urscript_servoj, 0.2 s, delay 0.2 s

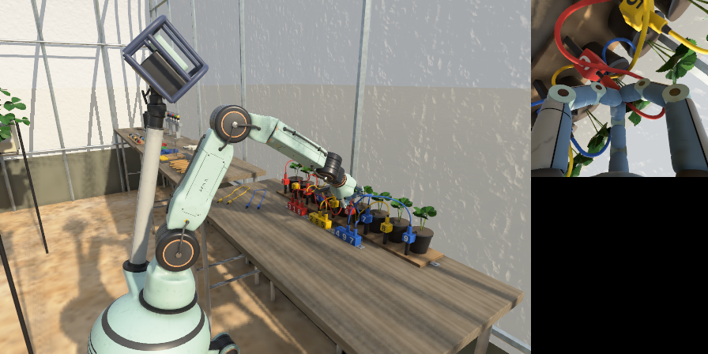R joints 13 8 101 67 28 -85, 632 -34 128, 72 25 -65, 60 23 76, 0, tips 0 -6 130, 9 3 134, -9 3 134. Torso joints 68. Base. Camera -232 -827 561, 50 81 -30, 85 -52 -1
servoj([0.2253, 0.1470, 1.7588, 1.1749, 0.4898, -1.4868])
rq_move(255)
set_thumb([0.000, -0.006, 0.130])
set_index([0.009, 0.003, 0.134])
set_middle([-0.009, 0.003, 0.134])
set_torso([0.068])
set_base([0.000, 0.000, 0.0000])

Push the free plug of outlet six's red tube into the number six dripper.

servoj([0.2239, 0.1523, 1.7722, 1.2066, 0.4814, -1.5217])
rq_move(222)
set_thumb([0.000, 0.009, 0.118])
set_index([-0.018, -0.010, 0.106])
set_middle([0.018, -0.010, 0.106])
